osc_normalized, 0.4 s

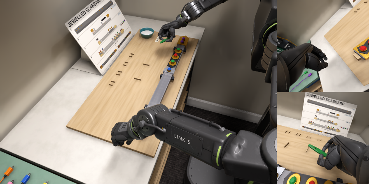R 487 -168 125, 10 46 -88, 98 -19 1, 4, tips 15 27 91, 15 48 92, 5 38 53, -9 36 47, -18 35 42. L 433 430 128, 0 0 -100, -100 0 0, 4, tips 13 -31 104, 20 -48 105, 5 -48 105, -8 -34 55, -18 -33 49. Base. Camera 237 763 744, 28 -64 -71, -93 -37 -3

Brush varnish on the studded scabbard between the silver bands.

[0.071, -0.534, -0.119, -0.310, 0.055, 0.119, 0.99, 0.002, 0.032, -0.016, 0.005, -0.026, -0.014, 0.000, 0.000, 0.000, 0.000, 0.000, 0.000, 0.000, 0.000, 0.000, 0.000, 0.000, 0.000, 0.000, 0.000, 0.000, 0.90, 0.000, 0.000, 0.000, 0.000, 0.000, 0.000, 0.000, 0.000, 0.000, 0.000, 0.000, 0.000, 0.000, 0.000, 0.000, 0.000, 0.000, 0.000]
